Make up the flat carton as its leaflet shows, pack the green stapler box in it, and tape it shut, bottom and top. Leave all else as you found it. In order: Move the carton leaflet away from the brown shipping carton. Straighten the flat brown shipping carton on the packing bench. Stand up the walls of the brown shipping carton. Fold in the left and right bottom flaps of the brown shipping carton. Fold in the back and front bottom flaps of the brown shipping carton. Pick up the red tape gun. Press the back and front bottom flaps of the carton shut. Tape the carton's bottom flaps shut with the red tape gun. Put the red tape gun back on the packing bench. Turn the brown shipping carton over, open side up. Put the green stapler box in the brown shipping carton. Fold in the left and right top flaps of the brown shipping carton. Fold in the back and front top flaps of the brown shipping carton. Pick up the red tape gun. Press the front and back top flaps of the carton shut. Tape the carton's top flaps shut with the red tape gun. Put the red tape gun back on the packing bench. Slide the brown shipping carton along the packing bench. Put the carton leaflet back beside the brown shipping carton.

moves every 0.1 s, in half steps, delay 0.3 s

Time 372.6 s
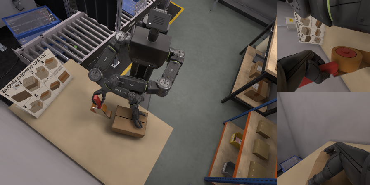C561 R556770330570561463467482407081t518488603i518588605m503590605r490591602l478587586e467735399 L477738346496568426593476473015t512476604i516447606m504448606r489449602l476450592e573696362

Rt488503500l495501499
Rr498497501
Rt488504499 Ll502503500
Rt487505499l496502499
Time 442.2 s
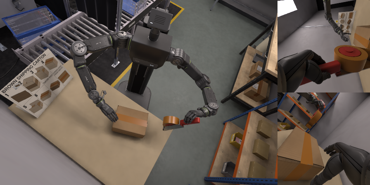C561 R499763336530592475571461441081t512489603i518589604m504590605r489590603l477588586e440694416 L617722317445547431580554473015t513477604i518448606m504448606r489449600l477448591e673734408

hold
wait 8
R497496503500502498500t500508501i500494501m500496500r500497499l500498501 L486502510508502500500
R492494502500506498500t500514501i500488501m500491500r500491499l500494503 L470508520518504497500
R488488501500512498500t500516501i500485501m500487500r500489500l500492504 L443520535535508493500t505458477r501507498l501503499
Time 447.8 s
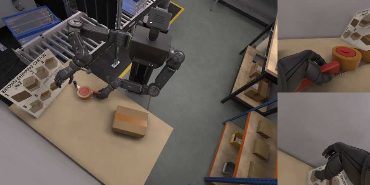C561 R428711361473593474432463436048t512509604i518570605m504570605r489571602l477572592e429691458 L467793392436575516534509594037t515486604i517435606m504437605r490439601l477438592e578760393

Lr499496500l501497499
Lr500498500
hold
hold
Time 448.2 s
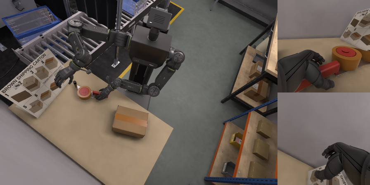C561 R428711361473593474432463436048t512509604i518570605m504570605r489571602l477572592e429691458 L467793392436575516534509594062t513498604i517423606m503424605r490423602l477422591e578760393

hold
hold
R505498503 L504498499
hold
R505496503
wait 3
L502488501t500502501i500498500m500498500r500498500l500498499
L502476501t500507501i500493500m500492500r500492500l499494497
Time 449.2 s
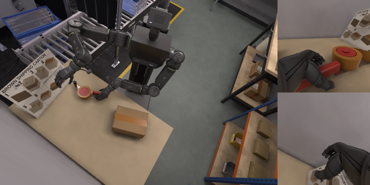C561 R428710361473593474432463436048t512509604i518570605m504570605r489571602l477572592e429691458 L468793391436575516534509594062t513498604i517423606m503424605r490423602l477422591e578760393

L502456501t500512499i500491499m500487500r500487500l500493497
L504440501i500491498e496484476
L512428499493506498500l500494497
L524428498486512493500l499495497
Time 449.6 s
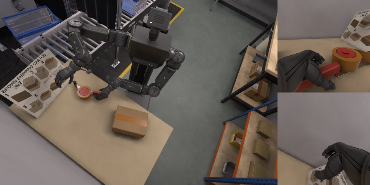C561 R428710361473593474432463436048t512509604i518570605m504570605r489571602l477572592e429691458 L468790391436575516534509594076t513505605i517417606m503417606r489416603l477419589e579759392

L542438494476522487500l499497498
L562450491465532482500i500499500
L575462487455540478500e551452423
L585470487450544474500e558442419
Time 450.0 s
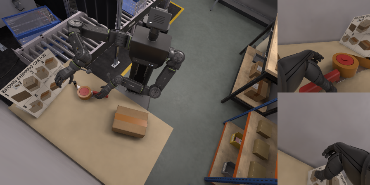C561 R428710361473593474432463436048t512509604i518570605m504570605r489571602l477572592e429691458 L471780391439578515539513591080t513510603i517411604m503411605r489410602l477414587e580756386

L591474485447546472500e560434419
L593476485445548471500e561428423
L595478484445548471500e562422428
R502498501 L595482484445548471500e566418434
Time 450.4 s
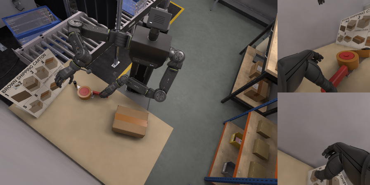C561 R428710361473593474432463436048t512509604i518570605m504570605r489571602l477572592e429691458 L483775388452588505560528575080t513511603i517411604m503411605r489410602l477415587e589748374

L598490481445548471500e566418444
L602502478445548471500e572420451
L605518473445548471500e577428462
L608530470447548470500e581430469
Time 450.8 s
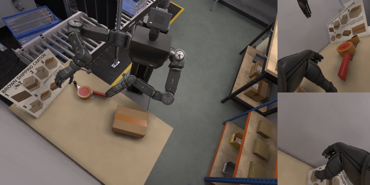C561 R428710361473593474432463436048t512509604i518570605m504570605r489571602l477572592e429691458 L499772385466593488581536546080t513511603i517411604m503411605r489410602l477415587e599736363

L611538467447548470500e581432477
L613540467447548470500
L613544467445548471500
L613544465445548471500
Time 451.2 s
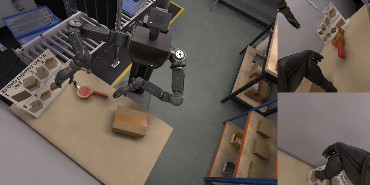C561 R428711361473593474432463436048t512509604i518570605m504570605r489571602l477572592e429691458 L515775380475591468594531512080t513511603i517411604m503411605r489410602l477415587e612725358

L606546463449546472500
L595546459454540474500
L571548455464530480500e555488513
L546544453476520486500e538498511
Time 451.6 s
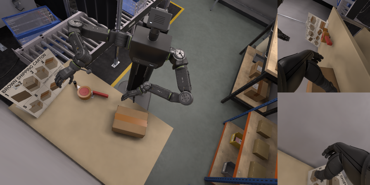C561 R428710361473593474432463436048t512509604i518570605m504570605r489571602l477572592e429691459 L533782374477582448597515480080t513511603i517411604m503411605r489410602l477415587e625717358

L524536457485512491500
L510528465
L503516479
hold
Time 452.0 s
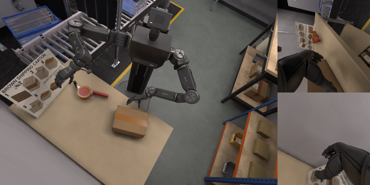C561 R428710361473593474432463436048t512509604i518570605m504570605r489571602l477572592e429691459 L542789366476575438594501465080t513511603i517411604m503411605r489410602l477415587e632716360

hold
hold
hold
L501500498
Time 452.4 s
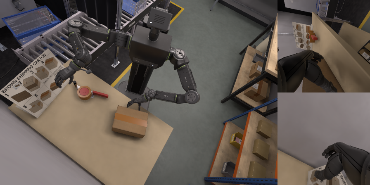C561 R428710361473593474432463436048t512509604i518570605m504570605r489571602l477572592e429691459 L542791364476574437593500464080t513511603i517411604m503411605r489410602l477415587e633717360

L500500492
L497500480
L496498470500502500500
L495498458500506500500
L497498449500508500500
L497498439500510500500
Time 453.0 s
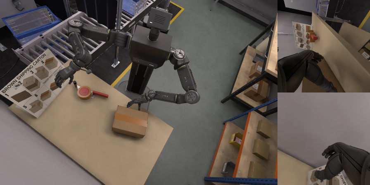C561 R428710361473593474432463436048t512509604i518570605m504570605r489571602l477572592e429691459 L541791362476574437593500464080t513511603i517411604m503411605r489410602l477415587e632716360

L497498431500512500500
L495498425500514500500
L492500421500514500500
L491498418500516500500t499500500
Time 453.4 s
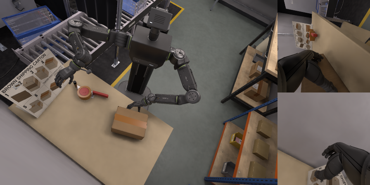C561 R428710361473593474432463436048t512509604i518570605m504570605r489571602l477572592e429691459 L541791353473574439592500460080t514511603i517411604m503411605r490410602l477415587e633713359

L489498416500516500500
L487498415500516500500t498500500r499501500
L485498415500516500500
L483498416500516500500t498499500
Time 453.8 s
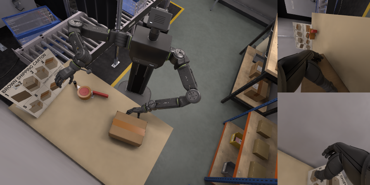C561 R428710361473593474432463436048t512509604i518570605m504570605r489571602l477572592e429691459 L539791341468574441588500452080t514511603i517411604m503411605r490410602l477415587e631711358

L481498418500516500500
L480498421500516500500
L480498422498514500500
L480498429498514500500
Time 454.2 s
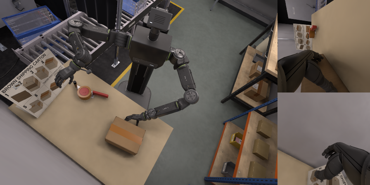C561 R428710361473593474432463436048t512509604i518570605m504570605r489571602l477572592e429691459 L536791327463575445583500444080t513511603i517411604m503411605r489410602l477415587e626712357

L480500437498512500500
L482498445500510500500
L484498453500508500500
L488498462500506500500
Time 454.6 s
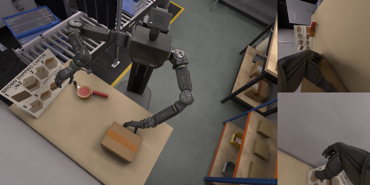C561 R428710361473593474432463436048t512509604i518570605m504570605r489571602l477572592e429691459 L533791315458575448578500437080t512510603i517411604m503411605r489410602l477415587e617716356

L491498471498506500500
hold
Lt500500499
L502498500500500500500
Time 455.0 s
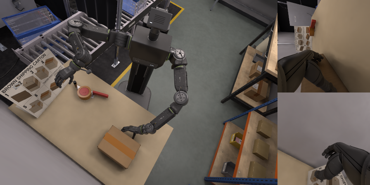C561 R428711361473593474432463436048t512509604i518570605m504570605r489571602l477572592e429691459 L530791307456575451575500433080t512510603i517411604m503411605r489410602l477414587e610719356

hold
Lt499499500
Lt500500501
Lr500501500
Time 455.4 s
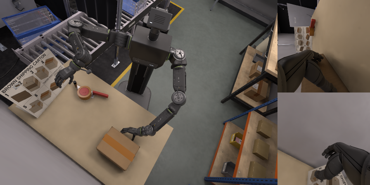C561 R428710361473593474432463436048t512509604i518570605m504570605r489571602l477572592e429691459 L529791306455574451574500432080t513510602i517411604m503411605r489410602l477414587e609719356

hold
hold
hold
hold
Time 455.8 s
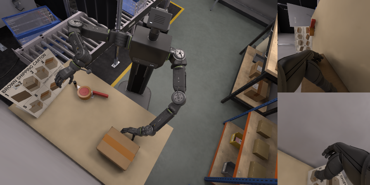C561 R428711361473593474432463436048t512509604i518570605m504570605r489571602l477572592e429691459 L529791306455575451574500432080t513511603i517411604m503411605r490410602l477413586e609719356

hold
hold
Lr500500501
hold
hold
hold
hold
hold
Lr500500499
hold
Lr499500499
hold
hold
Lr500500501
hold
hold
hold
hold
hold
Lr500501500
hold
hold
hold
hold
hold
hold
hold
Lr499500500
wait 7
Lr500501499
hold
hold
hold
Lr500499501
hold
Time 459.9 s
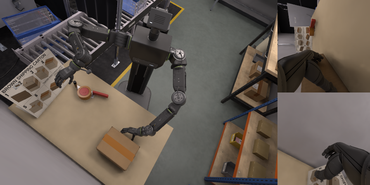C561 R428711361473593474432463436048t512509604i518570605m504570605r489571602l477572592e429691459 L529791306455575451574500433080t513510603i517411604m503411605r490410602l477413586e609719356

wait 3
L506496509r500501500
L513492517
L527482532500498502500
L542474545503494503500
L567466551506484507500
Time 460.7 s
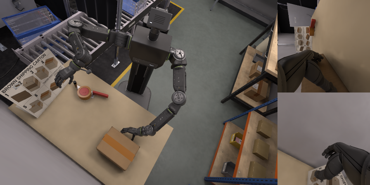C561 R428711361473593474432463436048t512509604i518570605m504570605r489571602l477572592e429691459 L530791307455575451574500433080t513510603i517411604m503411605r490410602l477413586e610718356

L589458552511474512500
L613454548517462516500
L630450541522452521500
L639446537525446525500
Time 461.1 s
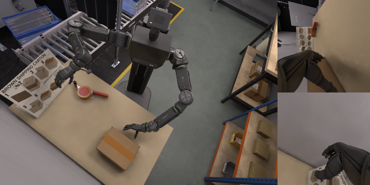C561 R428711361473593474432463436048t512509604i518570605m504570605r489571602l477572592e429691459 L538786314457574449579503438080t513510603i517411604m503411605r490410602l477413586e625713357

L645446533525444527500
L645444533525442527500
L647446533525442525500
L647446533525442525500
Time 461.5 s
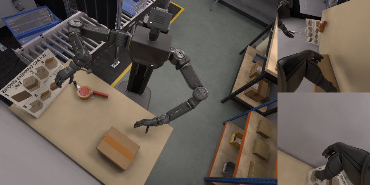C561 R428710361473593474432463436048t512509604i518570605m504570605r489571602l477572592e429691459 L559778320462576447591520464080t513510603i517411604m503411605r490410602l477413586e650710367

L642448532523442525500
L627452528520448522500
L611460523517456518500
L598464520517462516500
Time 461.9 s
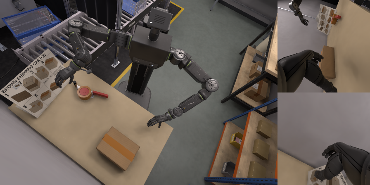C561 R428710361473593474432463436048t512509604i518570605m504570605r489571602l477572592e429691459 L582770325469578446593536497080t513510603i517411604m503411605r490410602l477413586e670709387

L585470520514466515500
Re500496498 L574472516512470514500e526464561
L566476516511474512500e521458548
L565476512509474512500
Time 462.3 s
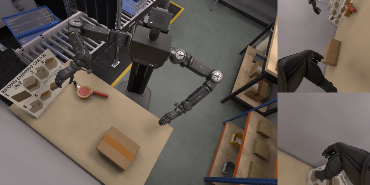C561 R428710361473593474432463436048t512509604i518570605m504570605r489571602l477572592e429691458 L599764329473581447587544522080t513510603i517411604m503411605r490410602l477413586e679706403

L567478514511472512500
Re502498500 L583470518514464513500e510432549
L607460524517456518500
L629452529522448521500
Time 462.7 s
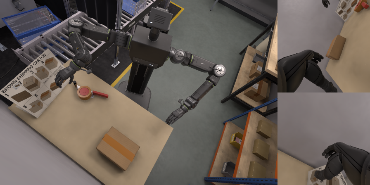C561 R428710361473593474432463436048t512509604i518570605m504570605r489571602l477572592e429690459 L609760331475582448580547537080t513510603i517411604m503411605r490410602l477413586e682700411

L639446529522444523500
L637446529522444523500
L631450529522446521500
L609458524519456518500
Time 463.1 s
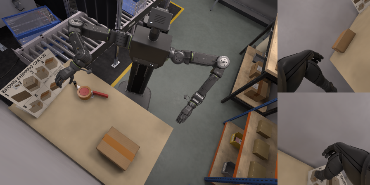C561 R428710361473593474432463436048t512509604i518570605m504570605r489571602l477572592e429690459 L628753335479585451562550561080t513510603i517411604m503411605r490410602l477413586e683684422

L583468518514466515500
L552480511509478510500
hold
L512496505
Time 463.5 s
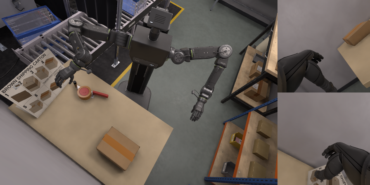C561 R428710361473593474432463436048t512509604i518570605m504570605r489571602l477572592e429690459 L646746339482588456538548579080t513510603i517411604m503411605r490410602l477413586e680672431

hold
hold
hold
hold
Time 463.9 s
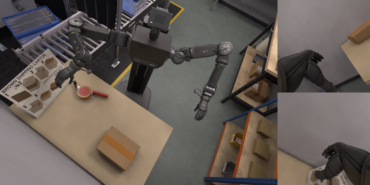C561 R428710361473593474432463436048t512509604i518570605m504570605r489571602l477572592e429690458 L650745340482588457533547582080t513510603i517411604m503411605r490410602l477413586e679670432

hold
L499500502
hold
hold
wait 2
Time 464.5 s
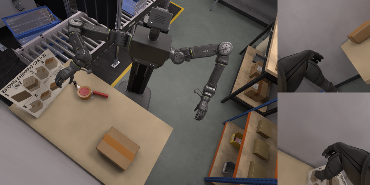C561 R428710361473593474432463436048t512509604i518570605m504570605r489571602l477572592e429690458 L650746340482588457533547582080t513510603i517411604m503411605r490410602l477413586e679670432

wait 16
R500496502 L500496502
R500486502e500490498 L500486502e500490502
R500470502e500474498 L500470502e500474502
R500452502e500456498 L499452502e500456502
R501438504e500444498 L499436502e499440502
R501428504e500438498 L500428502e497432503
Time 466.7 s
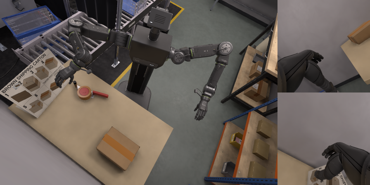C561 R428709361473593474432463436048t512509604i518570605m504570605r489571602l477572592e429689458 L650744340482588457533547582080t513510603i517411604m503411605r490410602l477413586e679669433

R500428502e500436498 L500428502e497432503
R499436502e500438498 L500436502e498438500
R500440502e500440500 L500440502e500442500
R500442502e500442500 L500442502e500442500
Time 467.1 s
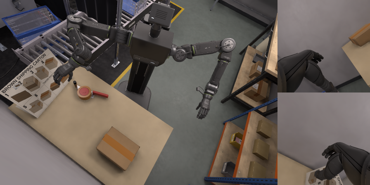C561 R429700361473593474432463436048t512509604i518570605m504570605r489571602l477572592e429679458 L650735340482588456533547582080t513510603i517411604m503411605r490410602l477413586e679659433

R501442504e500444500 L500442502e500444500
R501442504e500444500 L501444504e500444500
R501450504e500446500 L500450502e501448498
R500462502e500452500 L500462502e505460495
